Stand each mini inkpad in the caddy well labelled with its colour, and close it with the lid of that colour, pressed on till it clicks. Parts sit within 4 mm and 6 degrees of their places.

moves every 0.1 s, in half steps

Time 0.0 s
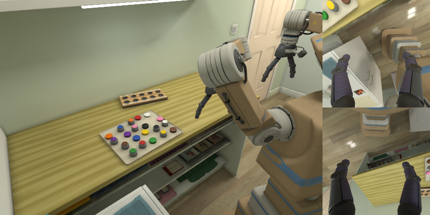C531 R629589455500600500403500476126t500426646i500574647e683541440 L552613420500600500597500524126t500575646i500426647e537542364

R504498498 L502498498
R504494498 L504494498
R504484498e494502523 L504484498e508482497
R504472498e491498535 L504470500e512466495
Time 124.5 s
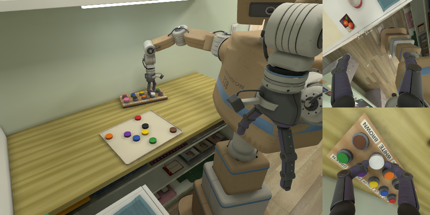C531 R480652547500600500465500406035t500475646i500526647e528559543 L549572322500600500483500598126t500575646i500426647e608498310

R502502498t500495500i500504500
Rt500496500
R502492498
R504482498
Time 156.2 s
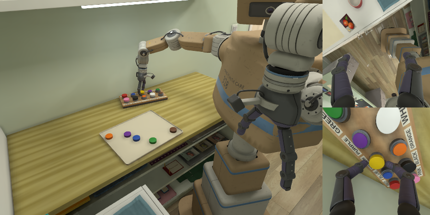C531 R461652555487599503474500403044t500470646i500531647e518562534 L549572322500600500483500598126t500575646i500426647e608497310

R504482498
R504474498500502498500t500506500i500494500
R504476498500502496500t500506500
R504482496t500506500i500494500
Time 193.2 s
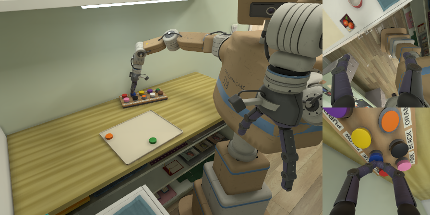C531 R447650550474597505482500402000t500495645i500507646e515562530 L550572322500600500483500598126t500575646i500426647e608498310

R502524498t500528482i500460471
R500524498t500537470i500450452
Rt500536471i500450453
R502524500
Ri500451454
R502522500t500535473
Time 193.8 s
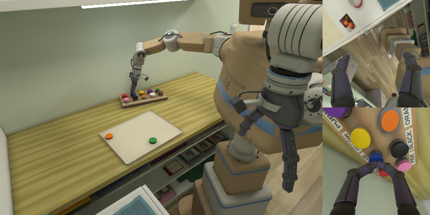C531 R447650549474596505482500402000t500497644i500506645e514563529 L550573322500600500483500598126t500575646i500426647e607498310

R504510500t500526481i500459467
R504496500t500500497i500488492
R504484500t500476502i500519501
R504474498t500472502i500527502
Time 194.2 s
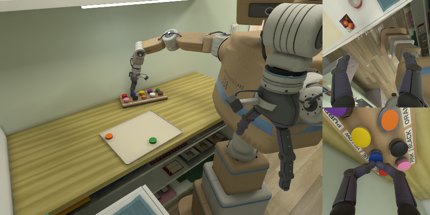C531 R447649549475597505482500402007t500485645i500510644e514562530 L549572322500600500482500598126t500575646i500426647e607498310

R502464484500498502500
R498462462500496502500
R494468436500492502500i500506500
R488480415500488502500
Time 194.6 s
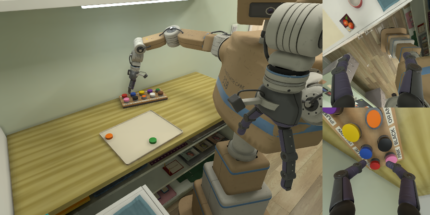C531 R445642540473596504486500401047t500468646i500532647e516557532 L549572322500600500483500598126t500575646i500426647e608498310

R485488403500486502500
R486492397500484502500
R486494395500484504500e479490472
R486496395500484504500
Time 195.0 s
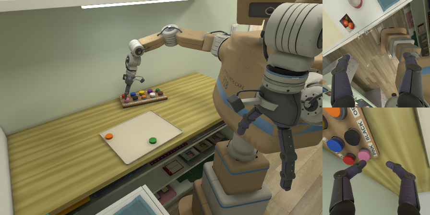C531 R442641520471596502496501400047t500468646i500532647e513555527 L549572322500600500483500598126t500575646i500426647e608498310

R484496395498484504500
R484496393498482502500
R484496397498482502500
R486498397498484504500
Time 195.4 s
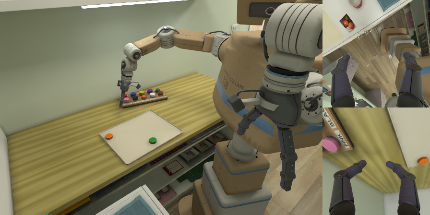C531 R437641497469595497509500400047t500468646i500532647e507555518 L549572322500600500483500598126t500575646i500426647e608498310

R486498399498484504500
R484496397500484504500
R484498397500484504500
R484502397498484504500e478504422
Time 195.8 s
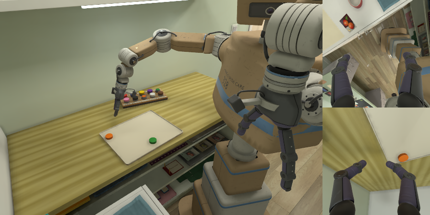C531 R433642472467594493523501403047t500468646i500532647e501557504 L549572322500600500483500598126t500575646i500426647e608498310

R484508397498484502500
R486516399498482504500
R490526415498482504500
R489532433498484504500
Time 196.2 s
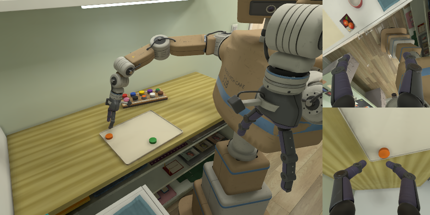C531 R429646451467593488535500406047t500468646i500532647e498560486 L549573322500600500483500598126t500575646i500426647e608497309

R494532454498488504500
R497530472498490504500
R501520490498494502500
R502512498498496500500
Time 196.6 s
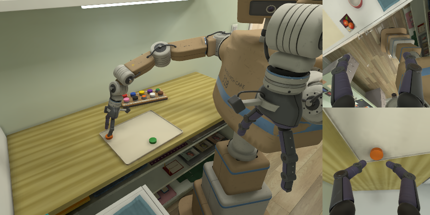C531 R428652446466593485541500409047t500468646i500532647e499566478 L549572322500600500483500598126t500575646i500426647e608497309

hold
hold
hold
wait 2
R505498506
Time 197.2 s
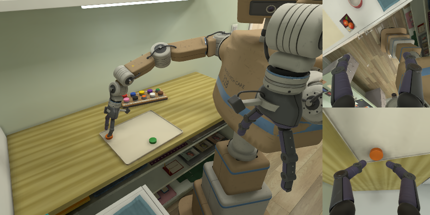C531 R428653446466593484542500409047t500468646i500532647e499567478 L549572322500600500483500598126t500575646i500426647e608497309

R507498505
hold
R504496504
hold
hold
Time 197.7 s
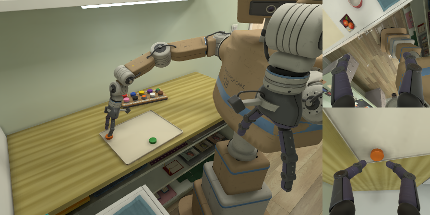C531 R428653446466593484541500409047t500468646i500532647e499567479 L549572322500600500483500598126t500575646i500426647e608497309

R504518502
R504536500t500505500i500495500
R504532502
R504520502500500502500t500505500i500495500
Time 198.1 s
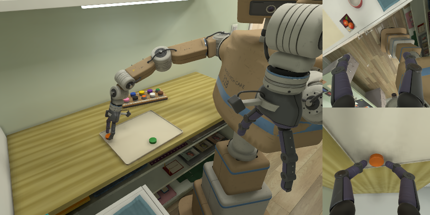C531 R428659446466593484542500409041t500471646i500529647e500572476 L549572322500600500483500598126t500575646i500426647e608497309

Rt500505500i500495500
Rt500505500i500495500
Rt500505500
Rt500505500i500495500
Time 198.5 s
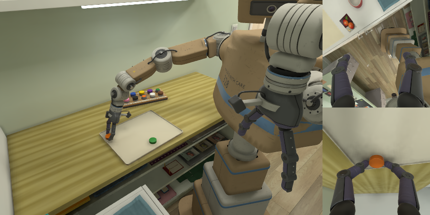C531 R428659446466593484542500409036t500474646i500527647e500572475 L549572322500600500483500598126t500575646i500426647e608497309

R504490504t500506500
R504476504t500503499i500496499
R505454510500498500500t500507497i500489496
R510440519500494500500i500487496
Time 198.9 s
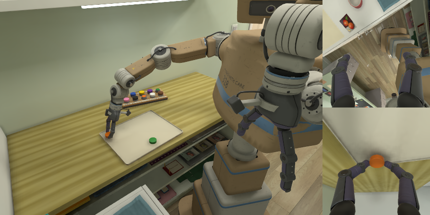C531 R428655446466593484542500409034t500476646i500526647e499568479 L549573322500600500483500598126t500575646i500426647e608497309

R520436544500490500500t500506498i500491497
R531442567500488500500i500491498
R537456587500486498500t500508498i500489497
R540470597500484498500t500509497i500486496
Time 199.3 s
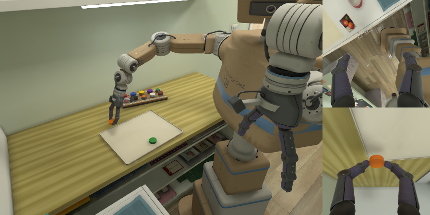C531 R434643459467593482550501413033t500476646i500526646e500558500 L549572322500600500483500598126t500575646i500426647e608497309

R542482600500482498500t500511497i500484496
R542492600500482498500t500512496i500482495e535484589
R542496600500484498500t500510497i500485496e540484583
R540496601500484500500t500506498i500491497
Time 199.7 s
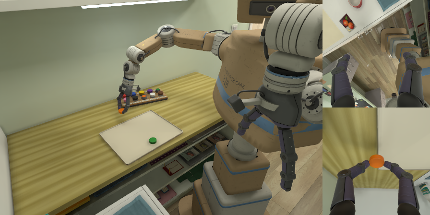C531 R441641478469593478559501419032t500476646i500525646e509554521 L549572322500600500483500598126t500575646i500426647e608497309

R540498599500484500500t500505499i500492498
R542498598500484498500
R542498600500484498500
R540498599500484500500t500506498
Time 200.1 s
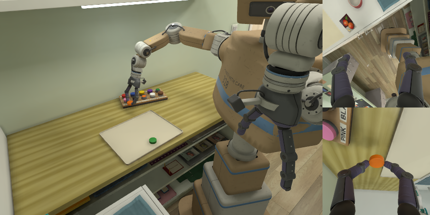C531 R451641503473593474570500428033t500476646i500526646e520554535 L549572322500600500483500598126t500575646i500426647e608497309

R540498597500484500500
R540500599500484500500
R540504597502484500500
R539508595502484500500t500507498i500491498e522518516
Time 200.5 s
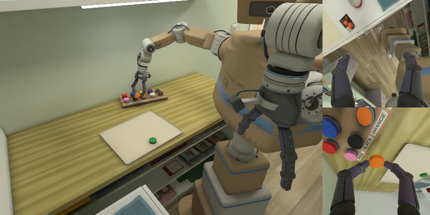C531 R460642524476593471578500437033t500476646i500526646e528555543 L549572322500600500483500598126t500575646i500426647e608497309

R536516585500482500500t500506498i500492498
R531522569500484500500t500507498i500490497
R521524548502486500500t500506499i500492498
R513520529502490500500
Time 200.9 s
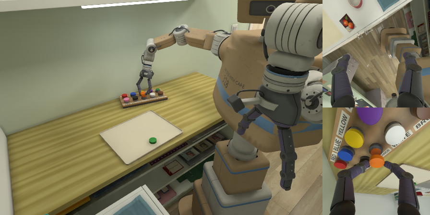C531 R466647540480592468585500447033t500476646i500526646e529559544 L549572322500600500483500598126t500575646i500426647e607497309

R507514511
R507508505502498500500t500506498
hold
R502498498500500500500
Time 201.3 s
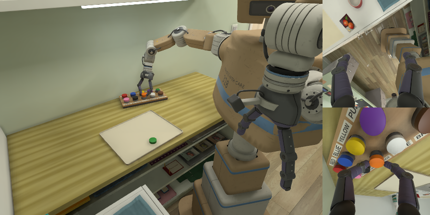C531 R467650542481593468586500449033t500476646i500526646e528560543 L549572322500600500483500598126t500575646i500426647e608497309

hold
R502496498
hold
hold
R504496496
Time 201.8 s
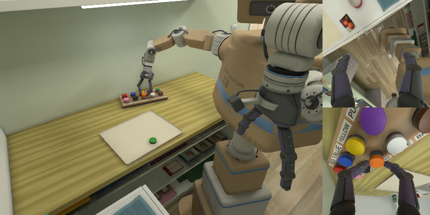C531 R467650542481593468586500449033t500476646i500526646e528560543 L549572322500600500483500598126t500575646i500426647e607497309

R501496494
hold
hold
R504496498
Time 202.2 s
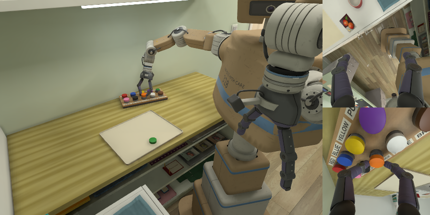C531 R467650541481593468586500449033t500476646i500526646e528560543 L549572322500600500483500598126t500575646i500426647e607497309

hold
Rt500504499i500494499
R500498498t500503499i500495499
R500502496t500502499i500497499
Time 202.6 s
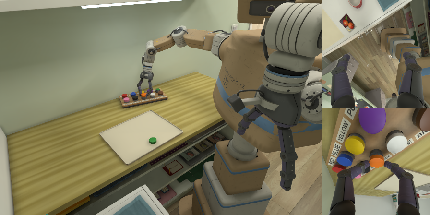C531 R466650541481593468586500449033t500476646i500526647e528560543 L549572322500600500483500598126t500575646i500426647e607497309

R500506496t500501500i500499500
R502508498t500499500i500501500
R502504498t500496500i500503500
Rt500496500i500504500
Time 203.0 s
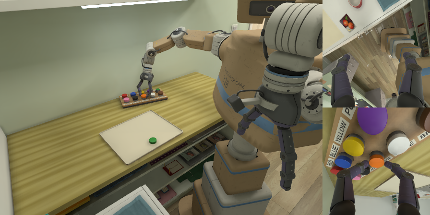C531 R466652541481593468586500449038t500473646i500528647e527561542 L549572322500600500483500598126t500575646i500426647e608497309

hold
R504492500504500498500t500497500i500501500
R502482498511500493500
R502476496521500488500t500505500i500495500
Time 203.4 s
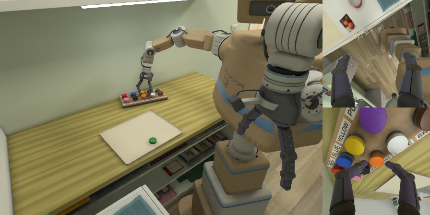C531 R466651541483594471586500449043t500470646i500530647e526560541 L549572322500600500483500598126t500575646i500426647e608497309

R501476494527500485500t500505500e472486477
R502482496525500488500t500505500i500495500e471494475
Rt500505500i500495500e478498480 Le496498500
R502496498504500496500t500505500i500495500 Le498504504
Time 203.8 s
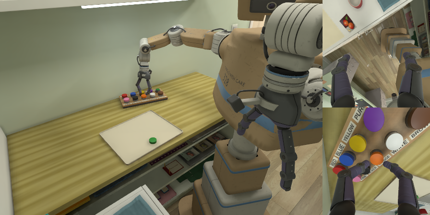C531 R466648541491599486586500449030t500477646i500524647e522558538 L549572322500600500483500598126t500575646i500426647e607495308

R504498500t500505500i500495500
Rt500505500i500495500
Rt500505500i500495500
Rt500505500i500495500
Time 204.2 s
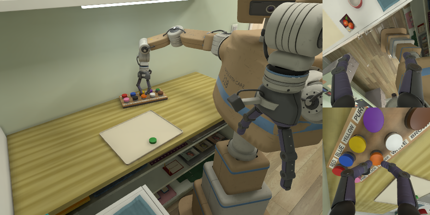C531 R466648541492599486586500449020t500482646i500519647e521559537 L549572322500600500483500598126t500575646i500426647e608497309

Rt500505500i500495500
Rt500505500i500495500
Rt500505500i500495500
Rt500505500i500495500
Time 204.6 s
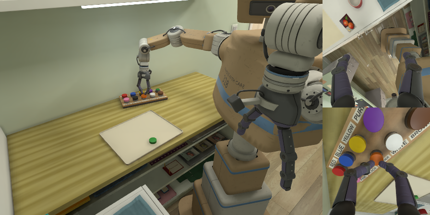C531 R466648541492599486586500449007t500489646i500513647e521559537 L549572322500600500483500598126t500575646i500426647e608497309

Rt500505500i500495500
Rt500505500i500495500
R502498498504500500500t500504500i500495500
R502500498512500495500i500495500
